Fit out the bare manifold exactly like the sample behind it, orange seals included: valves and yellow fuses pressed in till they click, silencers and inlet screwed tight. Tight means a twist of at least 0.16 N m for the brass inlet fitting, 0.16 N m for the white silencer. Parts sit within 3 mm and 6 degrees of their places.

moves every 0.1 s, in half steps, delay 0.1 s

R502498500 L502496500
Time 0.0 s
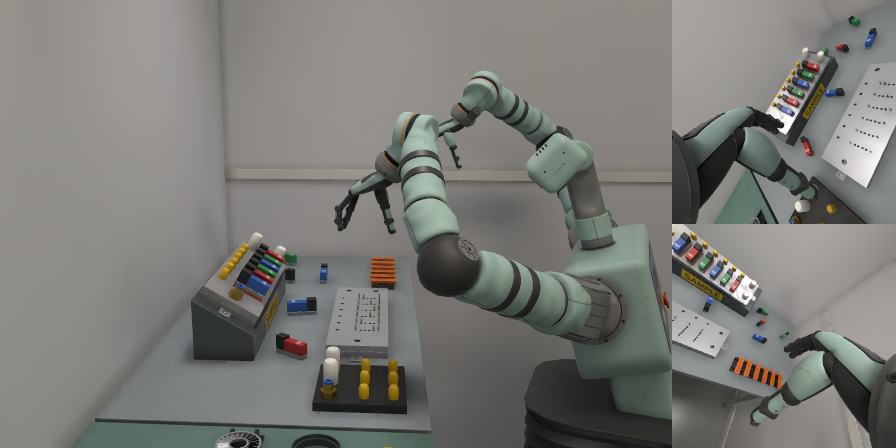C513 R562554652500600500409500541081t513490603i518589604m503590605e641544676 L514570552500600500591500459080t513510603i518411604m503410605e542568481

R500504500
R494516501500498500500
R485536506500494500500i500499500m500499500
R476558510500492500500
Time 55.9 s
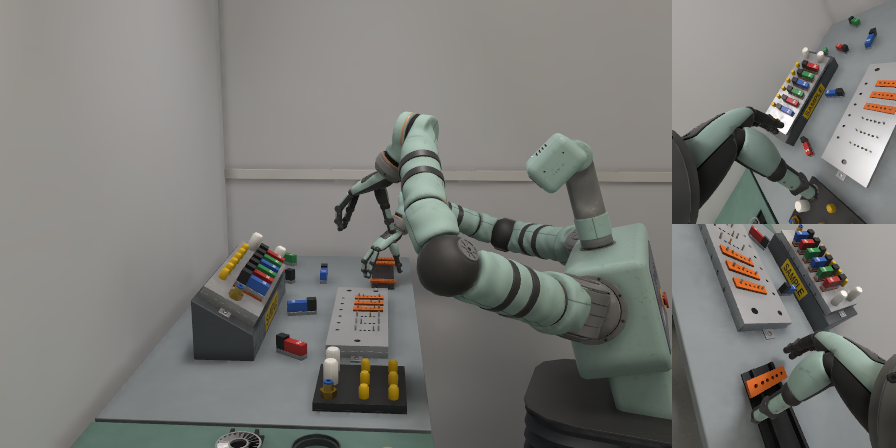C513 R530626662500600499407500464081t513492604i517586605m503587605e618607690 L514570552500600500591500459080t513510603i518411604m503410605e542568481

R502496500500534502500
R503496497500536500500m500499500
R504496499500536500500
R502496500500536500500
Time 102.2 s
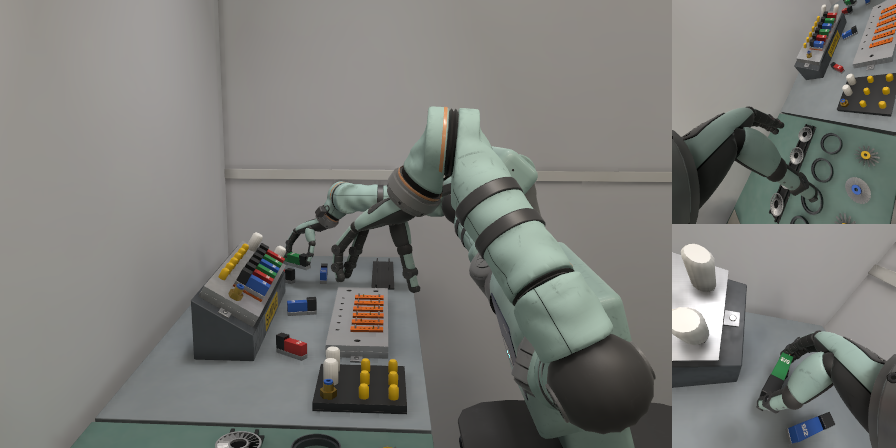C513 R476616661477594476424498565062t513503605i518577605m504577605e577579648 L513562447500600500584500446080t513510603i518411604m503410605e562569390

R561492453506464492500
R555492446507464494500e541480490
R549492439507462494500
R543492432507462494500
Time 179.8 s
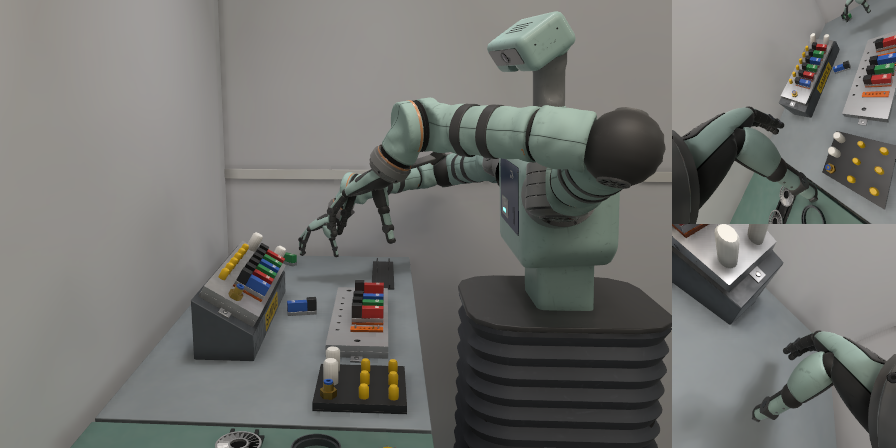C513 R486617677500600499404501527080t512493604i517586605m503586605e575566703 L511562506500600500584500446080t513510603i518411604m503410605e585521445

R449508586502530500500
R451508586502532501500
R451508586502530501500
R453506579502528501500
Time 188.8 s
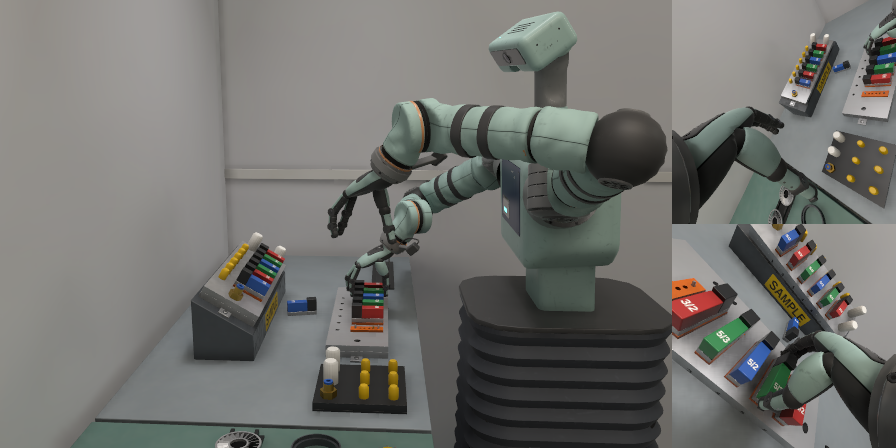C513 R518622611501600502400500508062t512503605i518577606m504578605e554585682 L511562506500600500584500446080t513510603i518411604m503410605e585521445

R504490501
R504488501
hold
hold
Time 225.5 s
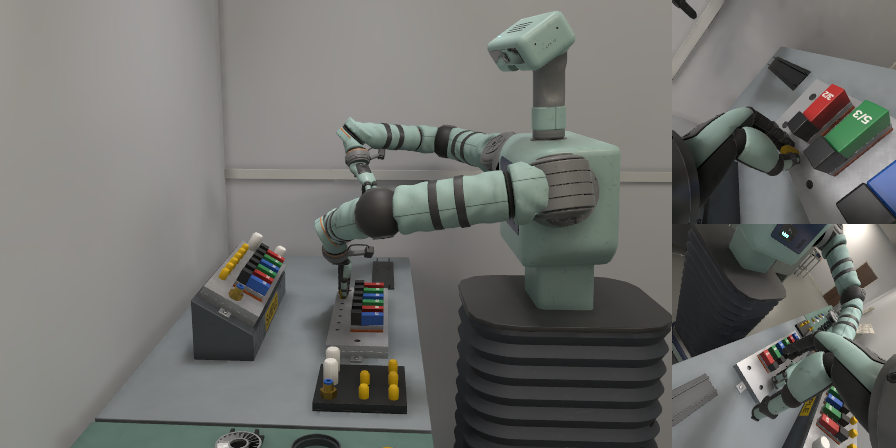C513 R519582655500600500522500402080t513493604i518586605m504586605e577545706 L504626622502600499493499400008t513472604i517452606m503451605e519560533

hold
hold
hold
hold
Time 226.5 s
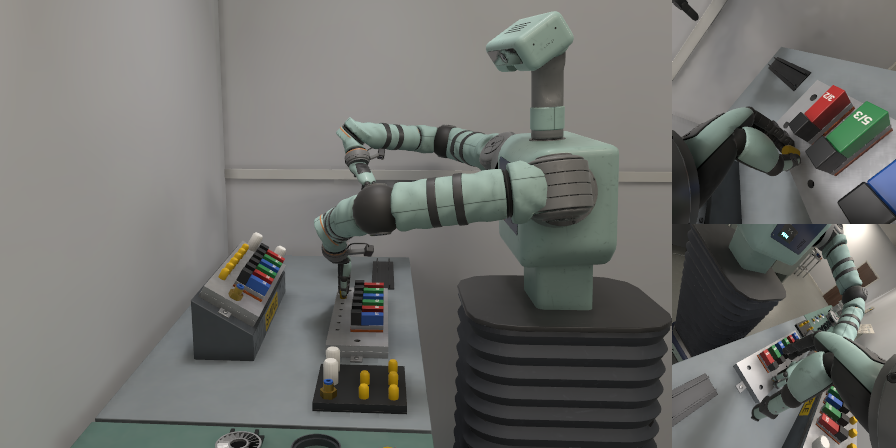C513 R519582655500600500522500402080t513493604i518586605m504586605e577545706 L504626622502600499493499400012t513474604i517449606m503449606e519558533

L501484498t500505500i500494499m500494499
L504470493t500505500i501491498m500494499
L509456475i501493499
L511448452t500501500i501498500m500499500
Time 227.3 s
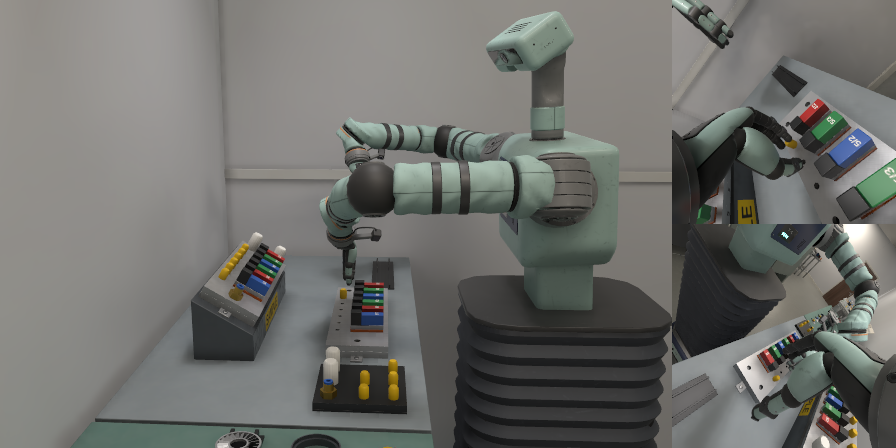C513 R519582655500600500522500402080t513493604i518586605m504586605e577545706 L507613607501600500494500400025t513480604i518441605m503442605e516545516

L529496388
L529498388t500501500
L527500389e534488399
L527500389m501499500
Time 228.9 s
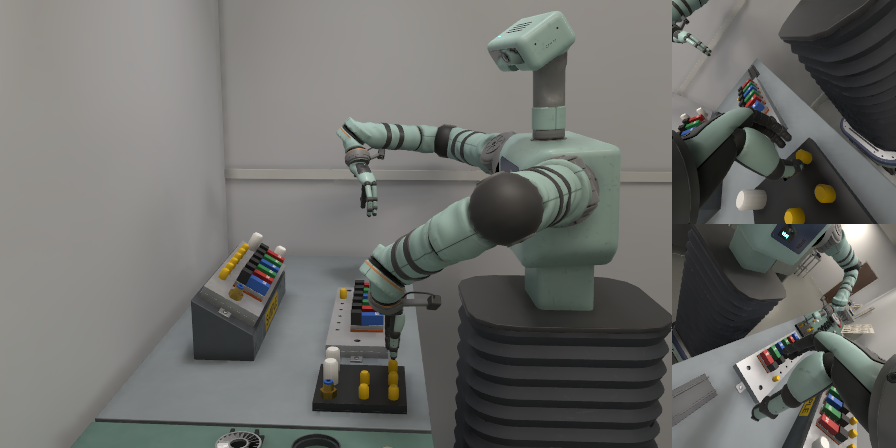C513 R519582655500600500522500402080t513493604i518586605m504586605e577545706 L525622527500600500493500400028t513481604i518440605m504440605e554541451

hold
hold
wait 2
L500498502
L501498504
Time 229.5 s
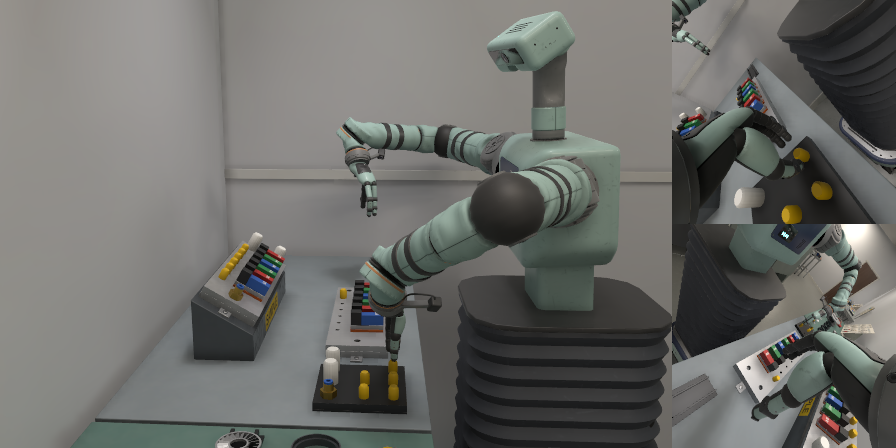C513 R519582655500600500522500402080t513493604i518586605m504586605e577545706 L525622527501600500493500400028t513481604i518440605m504440605e554541451

hold
L502498500
hold
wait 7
L504506499500502502500
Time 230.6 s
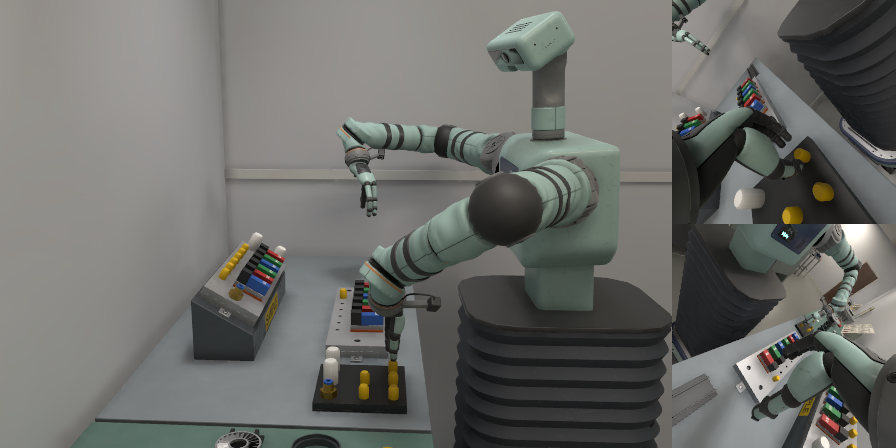C513 R519582655500600500522500402080t513493604i518586605m504586605e577545706 L525622528501600500493500400028t513481604i518440605m504440605e553541451

L504514501
L504520501
L502522500t500498500i500501500m500502500
L502518500t500495500i500504500m500505500
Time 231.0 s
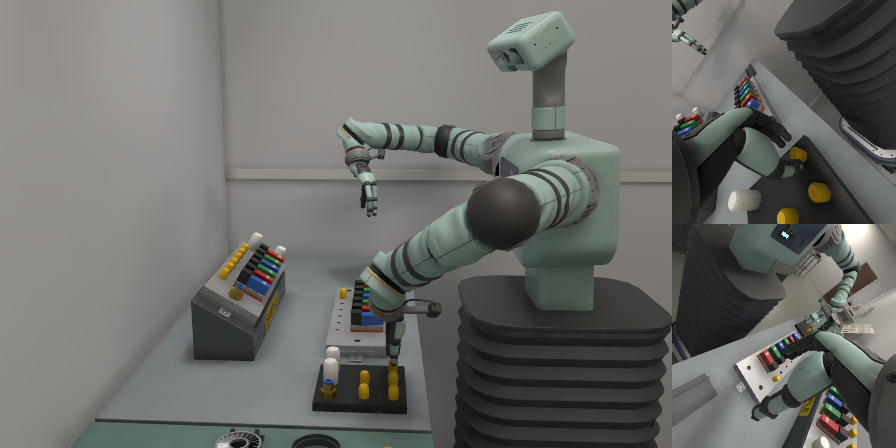C513 R519582655500600500522500402080t513493604i518586605m504586605e577545706 L526625528500600500492500400028t513481604i518440605m504440605e553543451

L502512500
L502506500t500496500i500504500m500505500
Lt500496500i500504500m500505500
Lm500505500
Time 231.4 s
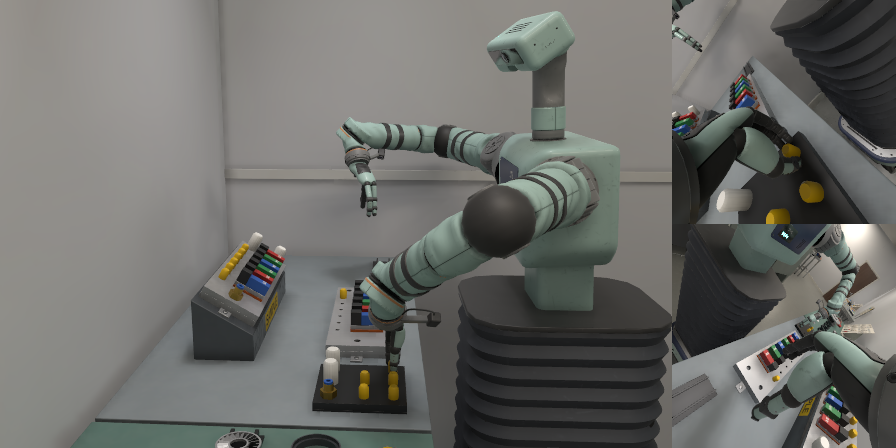C513 R519582655500600500522500402080t513493604i518586605m504586605e577545706 L526629528500600500492500400019t513477604i518444605m504445605e552545452

Lt500497500i500504500m500505500
Lt500496500i500504500m500505500
Lt500501500i500504500m499500500
Li500502500
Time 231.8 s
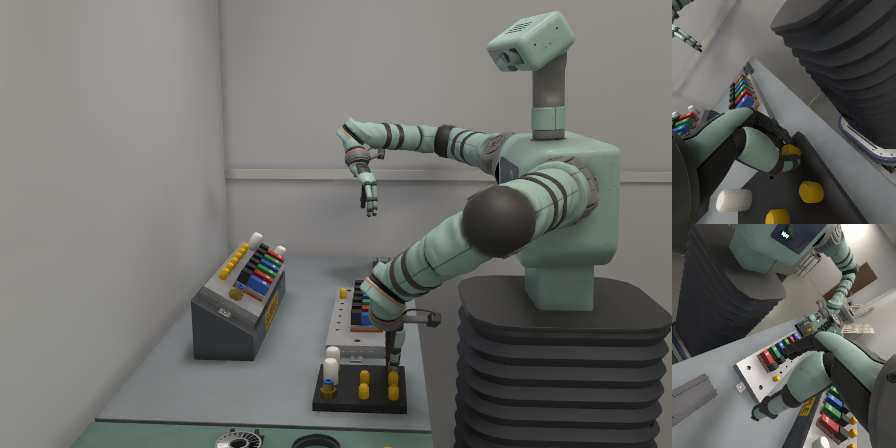C513 R519582655500600500522500402080t513493604i518586605m504586605e577545706 L526629528500600500492500400012t513474605i518449605m504450606e552545452

Lt500495499m500503499
L502496500t500489497i499504498m500504498
L502486500t500493499i499502499m500503499
L500474502i499503499m500503499
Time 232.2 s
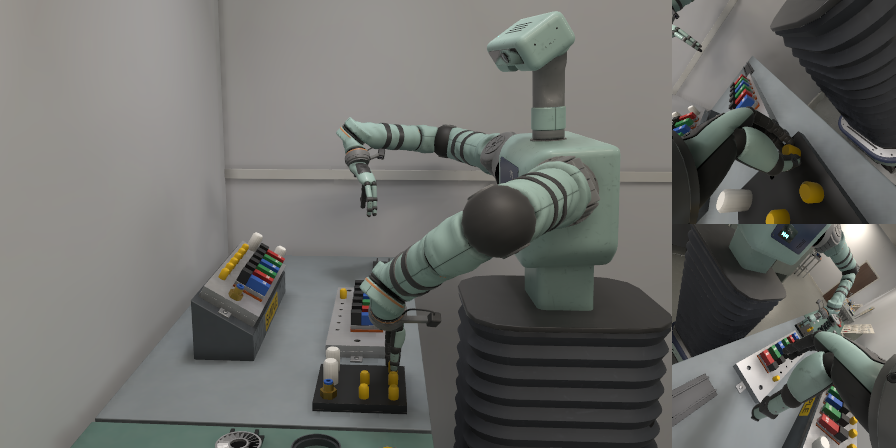C513 R519582655500600500522500402080t513493604i518586605m504586605e577545706 L526628528500600500492500400011t513473604i518449605m503450605e552544452

L496464519t500493498i500504499m501504499
L492456543i500505498
L485448565
L480444581m500504498e443480546
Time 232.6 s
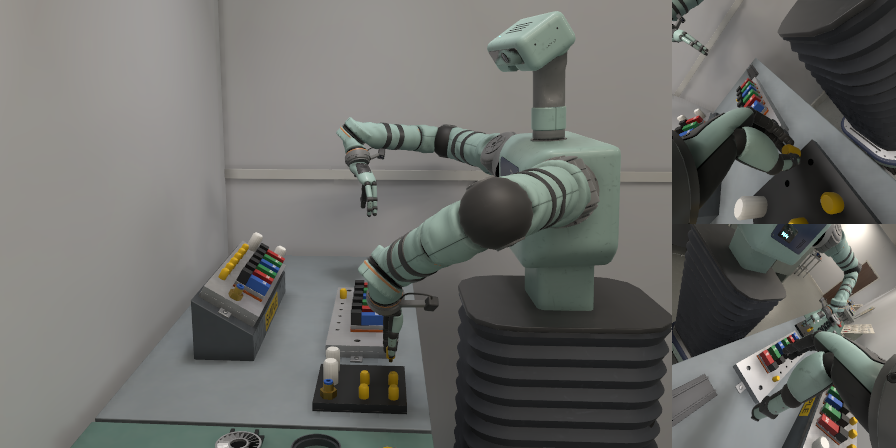C513 R519582655500600500522501402080t513493604i518586605m504586605e577545706 L524620534500600500492500400010t513473604i518450605m504450606e547541455

L478450589t501492498i500504499e434478561
L477458594
L478468598
L477478600t500490497i499505498
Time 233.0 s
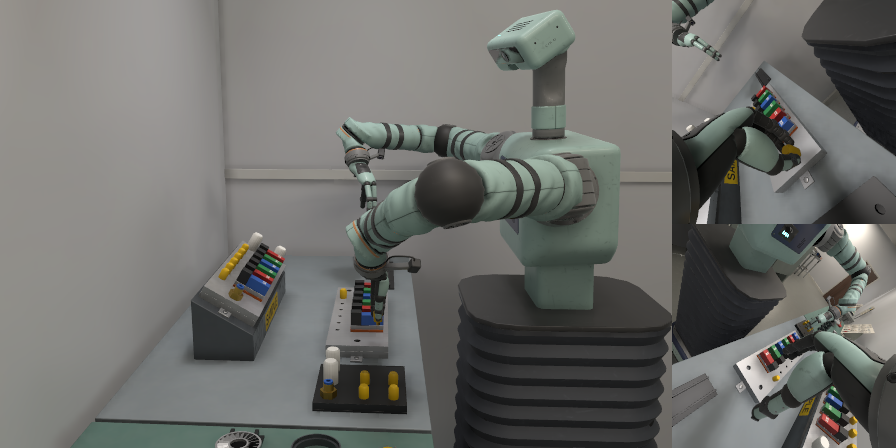C513 R519582655500600500522500402080t513493604i518586605m504586605e577545706 L518610554500600500492500400010t513473604i518450605m503451605e533537470

L475488603t500489496i499506498m500504498
L475494603t500488496
L475496603
L475498601t501489497m501505498e465506595
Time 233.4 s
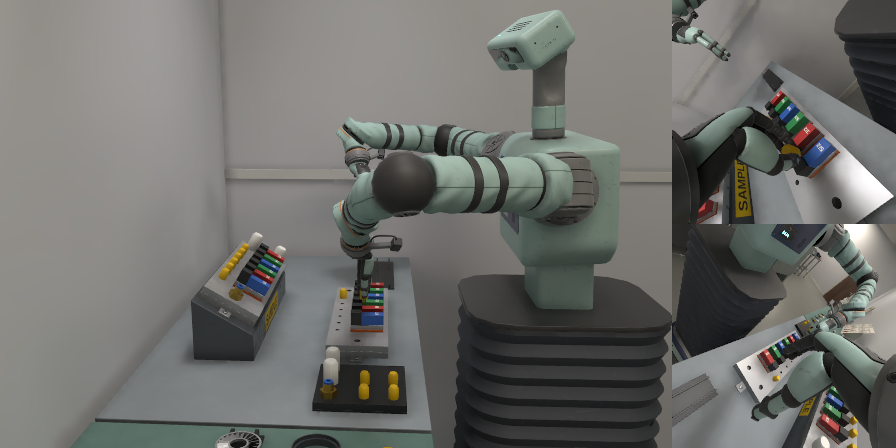C513 R519582655500600500522500402080t513493604i518586605m504586605e577545706 L512608577501600499492499400010t513473604i517450605m503451605e521539490

L475502601
L474510599
L476522590502498501500
L482534578
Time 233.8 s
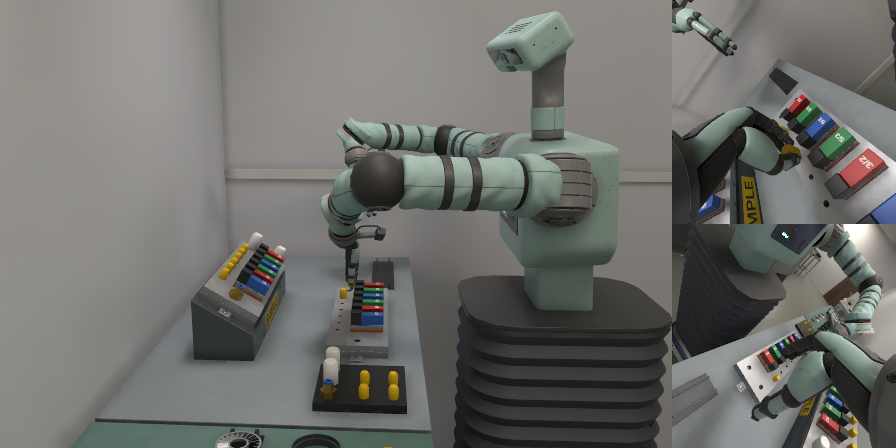C513 R519582655500600500522500402080t513493604i518586605m504586605e577545706 L507610597501600499492499400010t513473604i517450605m504451605e517541507

L487540557
L492540535
L494532518
L497522507
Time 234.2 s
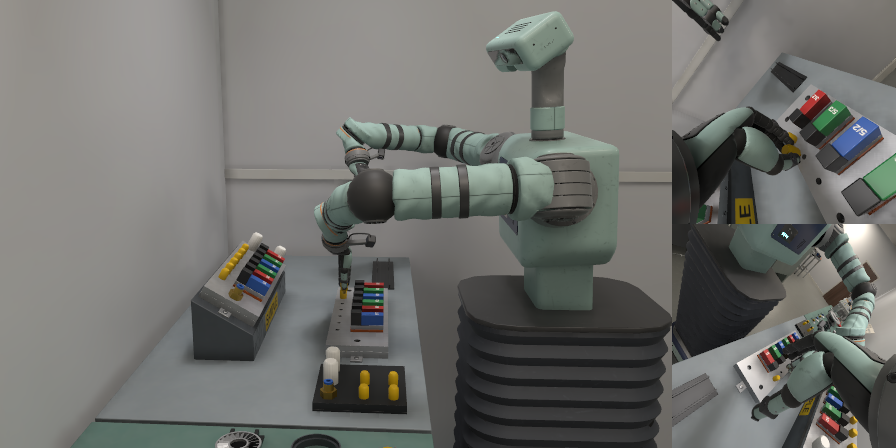C513 R519582655500600500522500402080t513493604i518586605m504586605e577545706 L504619611501600500493500400010t513473604i517450605m504451605e517552522

L500510502t500491497i500505498
Lt500493498i500504499m500504498
hold
hold
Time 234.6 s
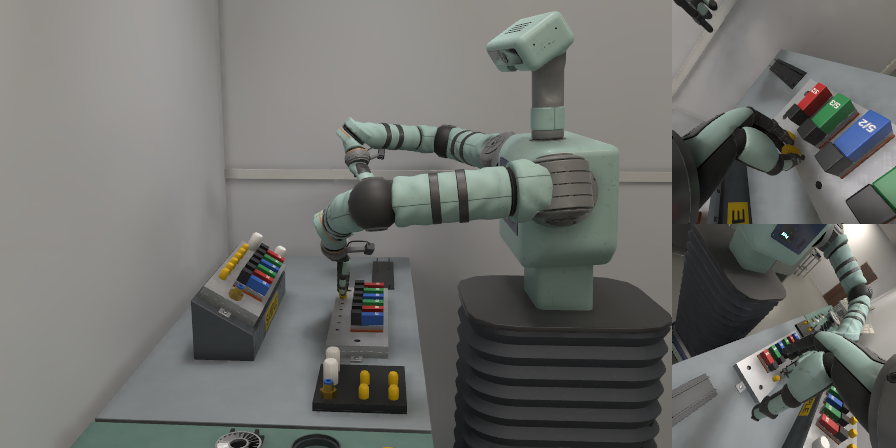C513 R519582655500600500522500402080t513493604i518586605m504586605e577545706 L503621612500600500493500400010t513473604i518450605m504451605e517553523

hold
hold
L503496495
L503496493
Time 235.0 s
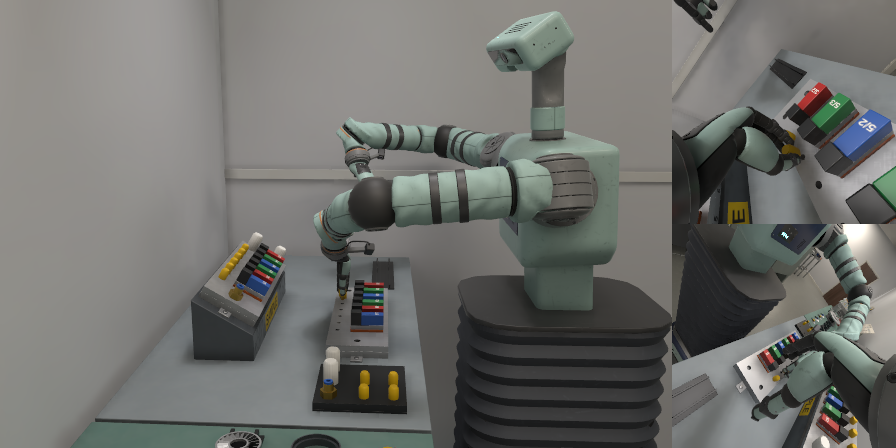C513 R519582655500600500522500402080t513493604i518586605m504586605e577545706 L503621612500600500493500400010t513473604i518449605m503451605e517553522

hold
hold
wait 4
L502504500
L502510501501500498500
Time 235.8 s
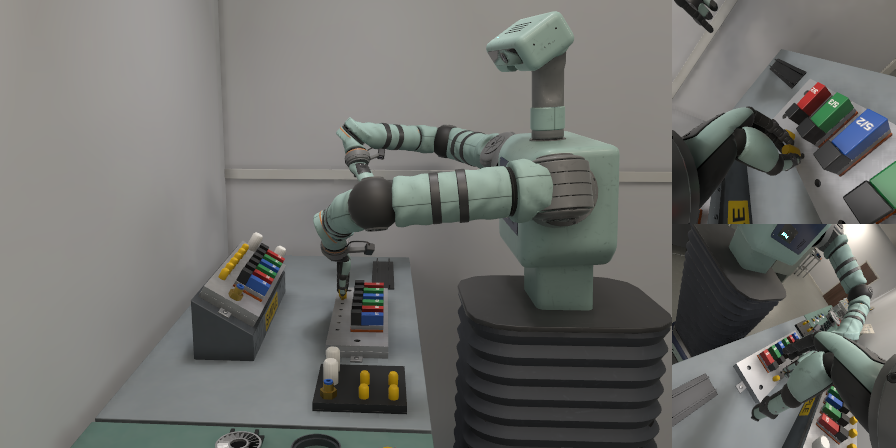C513 R519582655500600500522500402080t513493604i518586605m504586605e577545706 L503622612500600500493500400010t513473604i518449605m503451605e517554522

L502508500
L501506498502500500500
L501506498
L501504498
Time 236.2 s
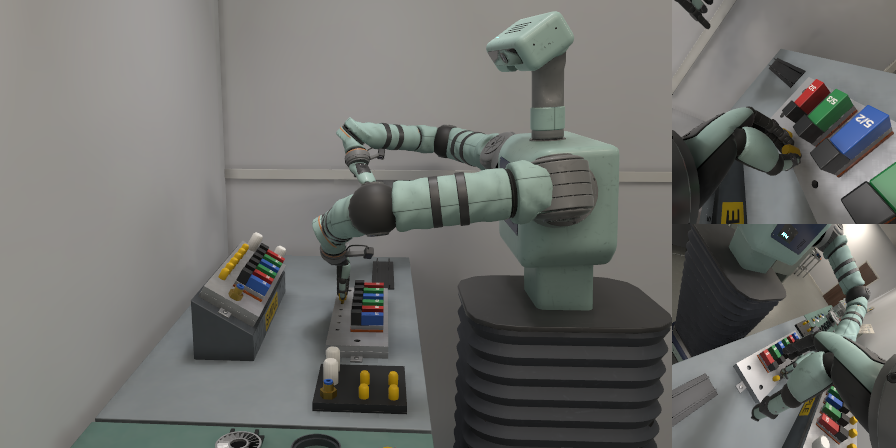C513 R519582655500600500522500402080t513493604i518586605m504586605e577545706 L503624612501600501493501400010t513473604i518449605m503451605e517556522

hold
hold
hold
L504502499t500488496i500506498m500505498
L504506499t501486495i500508497
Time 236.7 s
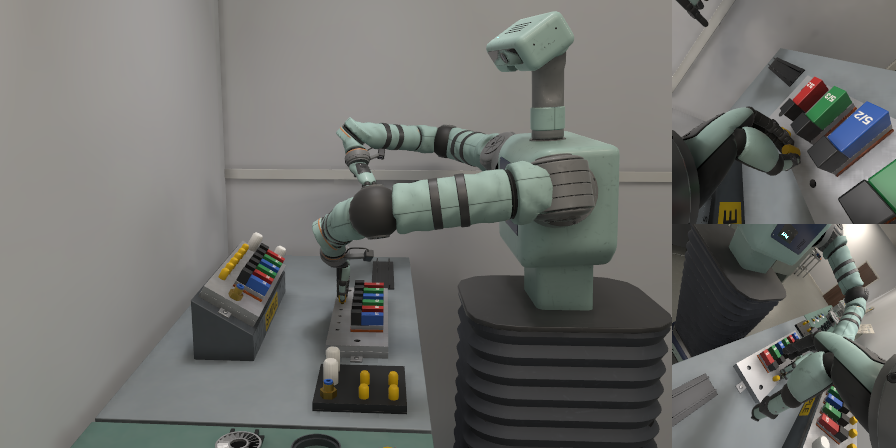C513 R519582655500600500522500402080t513493604i518586605m504586605e577545706 L503625612501600501493501400010t513473604i518449605m503451605e517557522

L501508498t501485495m500506498e501504506
L501508498
L503510497t501484494i499509497m501507497
L503512497t502482494i499510497m501507497
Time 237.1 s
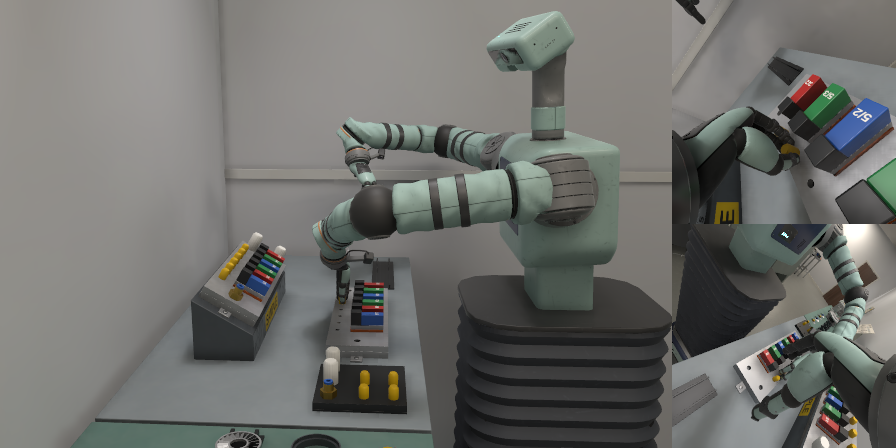C513 R519582655500600500522500402080t513493604i518586605m504586605e577545706 L503626612501600502493502400009t513472604i519450605m503451605e517557523

Lt502480492i499511496m501508496
hold
L501504498
L503498497
L504494499
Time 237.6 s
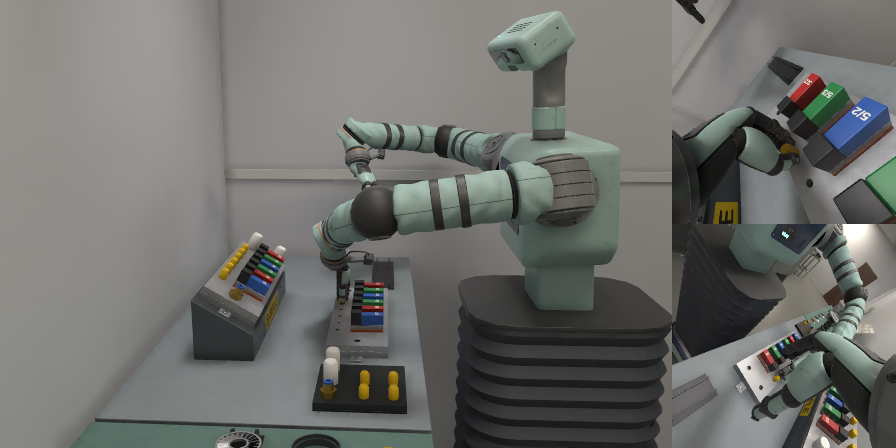C513 R519582655500600500522500402080t513493604i518586605m504586605e577545706 L503626612501600501493502400008t513472604i519451605m503451605e517557523

L504490499
hold
hold
Lt501485495i498508497m500506498
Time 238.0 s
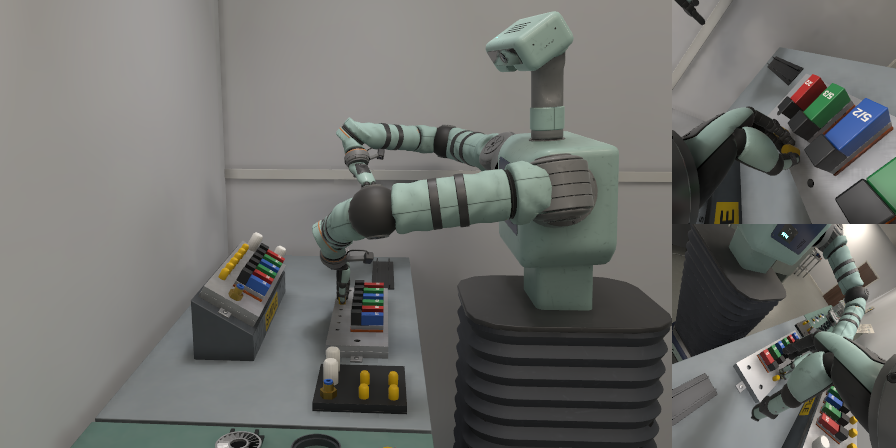C513 R518582655500600500522500402080t513493604i518586605m504586605e577545706 L503626612501600501493501400008t513472604i519451605m503451605e517557523

Lt500495498i499503499m500502499
Lt500501500i500499500m500499500
L501492498t500501500i501499500
Lt500501500i501498500m500498500
L501494498t500501500i500498500m500498500
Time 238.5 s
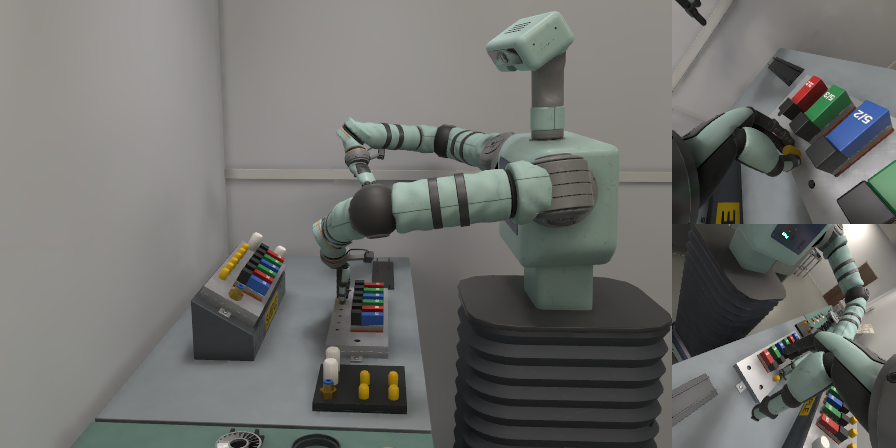C513 R519582655500600500522500402080t513493604i518586605m504586605e577545706 L503625612501600501493501400013t513475604i519449605m503449605e517556523

L503484497t500505500i500494500m500493500
L502472491t500506500i499494500
L504458474t500504500
L505448453t500501500m501498500
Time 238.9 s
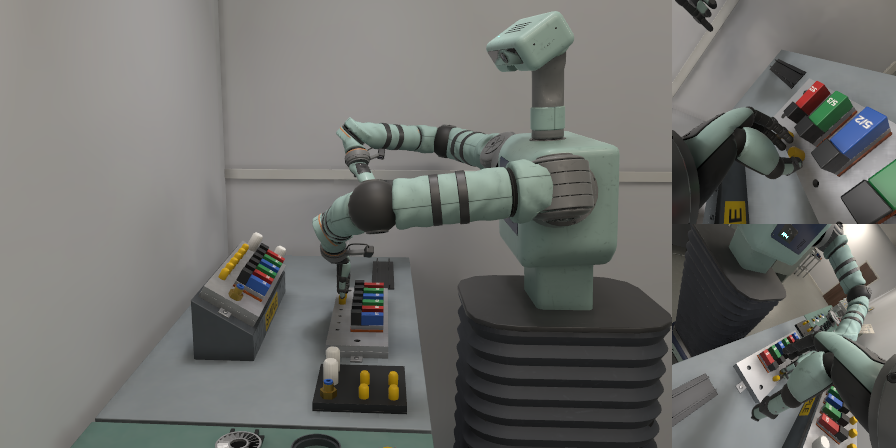C513 R519582655500600500522500402080t513493604i518586605m504586605e577545706 L503620610501600501493501400024t513480604i518443605m503443605e516552520

L509452424i499498500
L511464401t500501500m500499500e505462410
L511478390t500501500m500499500e514472402
L512490388
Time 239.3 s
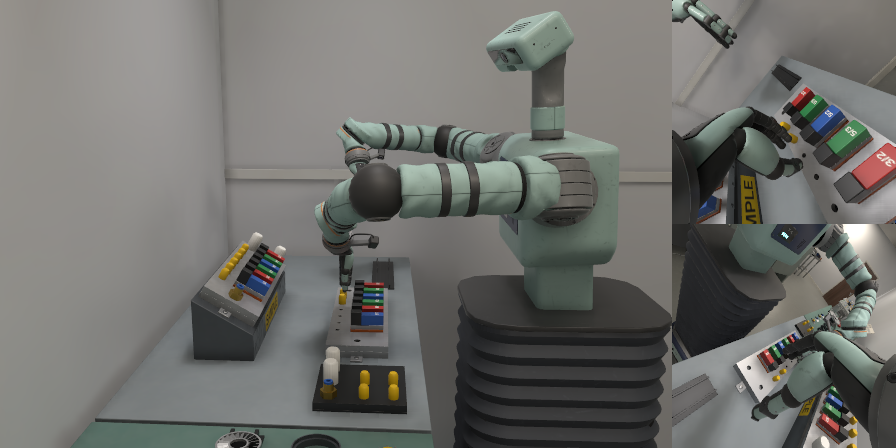C513 R519582655500600500522500402080t513493604i518586605m504586605e577545706 L504613594500600502493502400025t513480604i518441605m503442605e517545506

L512496386498500499500
L512498386
L512500386
L512500386i500499500m500499500
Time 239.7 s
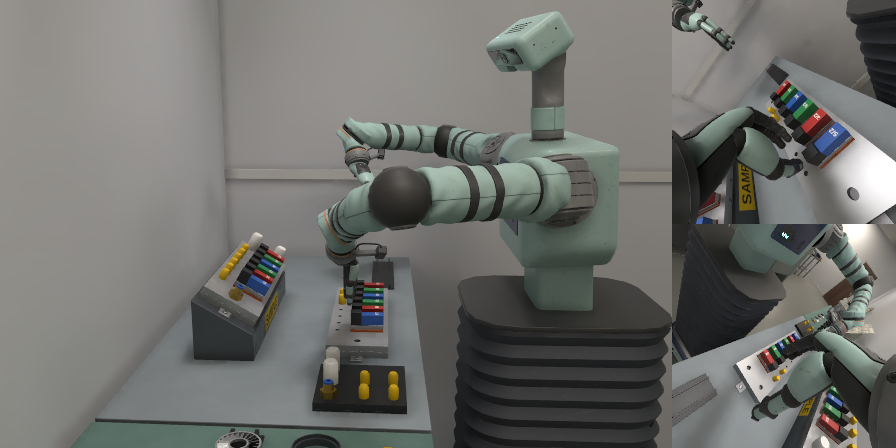C513 R519582655500600500522500402080t513493604i518586605m504586605e577545706 L507612570500600501493502400026t513480604i517441605m503441605e524543484

L514498386e557492419
L514500386498502500500t500501500
L512504386
L511510390498500499500
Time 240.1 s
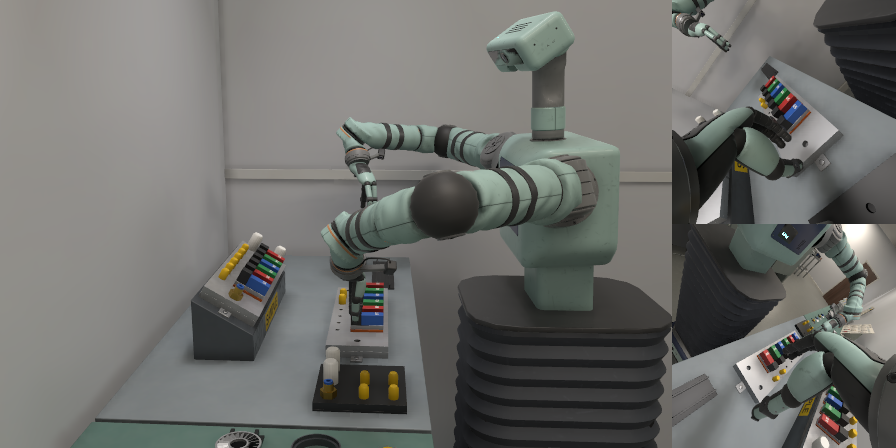C513 R519582655500600500522500402080t513493604i518586605m504586605e577545706 L509612545499600501493501400028t513481604i517440605m503440605e537542465

L510520397
L510528405
L508530422
L506530441
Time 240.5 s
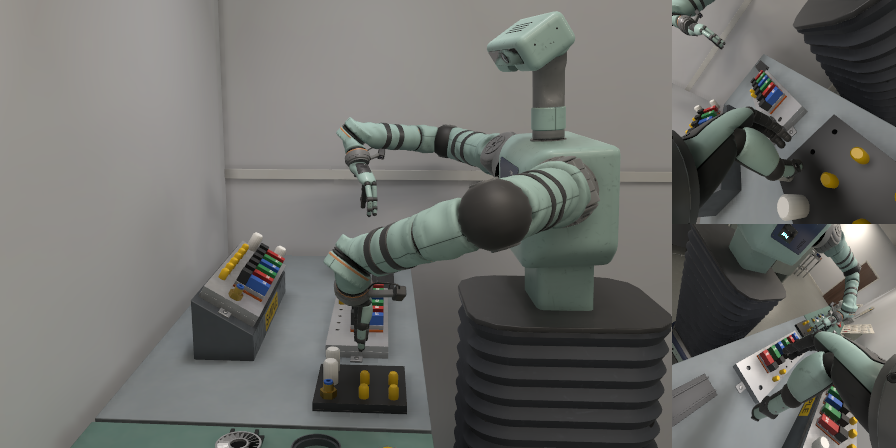C513 R519582655500600500522500402080t513493604i518586605m504586605e577545706 L511618522500600501493501400028t512481604i517440605m503440605e553543451

L503522462
L503512479
L504506491
L503500497
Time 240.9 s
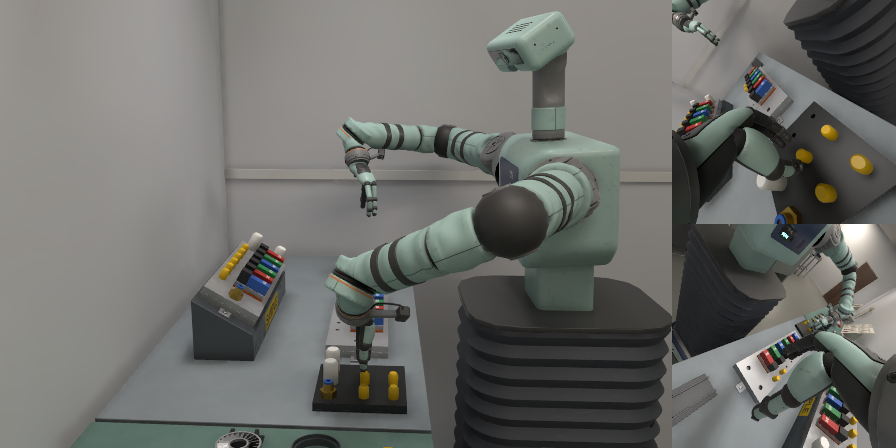C513 R519582655500600500522500402080t513493604i518586605m504586605e577545706 L512622516500600500493500400028t512481604i517440605m503440605e555545450

hold
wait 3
L500498502
hold
L502498501
